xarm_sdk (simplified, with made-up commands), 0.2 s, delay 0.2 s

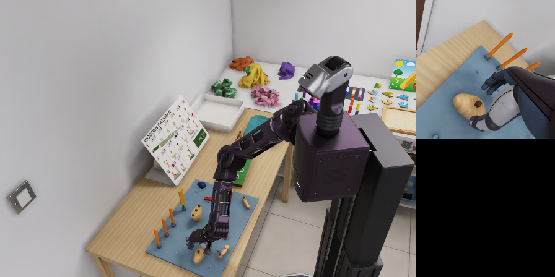R 462 -98 58, 0 0 -100, 85 -53 0, 48, tips 13 9 104, 20 70 105, 5 70 105, -8 34 56, -18 33 50. Base. Camera 392 758 1335, -1 -77 -63, -99 8 -8
arm.set_servo_cartesian([462.2, -98.2, 58.3, -179.8, 0.0, 57.8])
arm.set_gripper_position(505)
arm.move_thumb(12.7, 9.1, 104.4)
arm.move_index(20.0, 69.6, 105.1)
arm.move_middle(4.9, 69.5, 105.4)
arm.move_ring(-8.4, 34.0, 55.7)
arm.move_little(-18.1, 32.6, 49.9)
base.move(0.0, 0.0, 0.0)

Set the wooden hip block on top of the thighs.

arm.set_servo_cartesian([462.3, -97.2, 31.5, -180.1, -0.1, 57.7])
arm.set_gripper_position(402)
arm.move_thumb(12.7, 16.1, 103.4)
arm.move_index(20.0, 66.6, 105.1)
arm.move_middle(4.9, 66.5, 104.4)
arm.move_ring(-8.4, 34.0, 55.0)
arm.move_little(-17.9, 32.6, 49.8)
base.move(-0.1, 0.0, 0.0)
